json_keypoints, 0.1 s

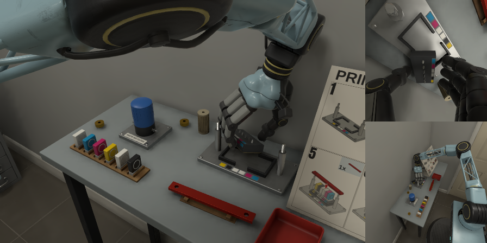R 601 -422 63, -4 28 -96, -60 76 25, 66, tips 0 -46 176, 30 44 178, 0 44 178, -30 44 178. Camera -22 -605 536, 71 42 -56, 47 -88 -6
{"arm": {"points": [605.7, -455.9, 177.7, 626.9, -455.0, 51.9, 575.2, -389.4, 73.2], "thumb": [0.0, -45.8, 176.2], "index": [30.3, 43.8, 178.1], "middle": [0.0, 43.8, 178.0], "ring": [-30.3, 43.7, 178.3]}}

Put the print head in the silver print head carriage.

{"arm": {"points": [605.7, -456.0, 175.5, 627.1, -455.5, 49.7, 575.2, -389.3, 71.1], "thumb": [0.0, -46.2, 176.3], "index": [30.3, 44.1, 178.1], "middle": [0.0, 44.2, 178.1], "ring": [-30.3, 44.1, 178.4]}}
